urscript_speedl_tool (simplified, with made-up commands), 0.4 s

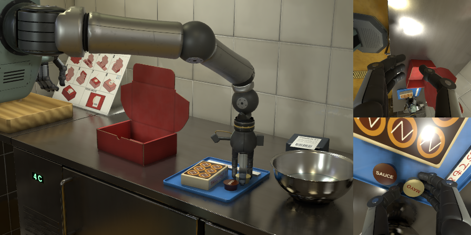R 197 609 1475, 0 100 0, 10 0 99, 37, tips 0 -25 144, 23 21 145, 0 29 147, -23 22 146. L -419 408 1824, 28 96 4, 57 -20 80, 29, tips 0 24 145, 23 -22 147, 0 -23 146, -23 -23 146. Base. Camera 632, 0 28 96, 100 0 0

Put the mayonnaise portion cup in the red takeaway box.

right: speedl(in_tool([0.025, 0.013, -0.140, 0.00, 0.00, -0.19]), a=5)
right: rq_move(210)
right: set_thumb([0.000, 0.000, 0.000])
right: set_index([0.000, 0.000, 0.000])
right: set_middle([0.000, 0.000, 0.000])
right: set_ring([0.000, 0.000, 0.000])
left: speedl(in_tool([0.000, 0.000, 0.000, 0.00, 0.00, 0.00]), a=5)
left: rq_move(195)
left: set_thumb([0.000, 0.000, 0.000])
left: set_index([0.000, 0.000, 0.000])
left: set_middle([0.000, 0.000, 0.000])
left: set_ring([0.000, 0.000, 0.000])
set_base([0.000, 0.000, 0.000])
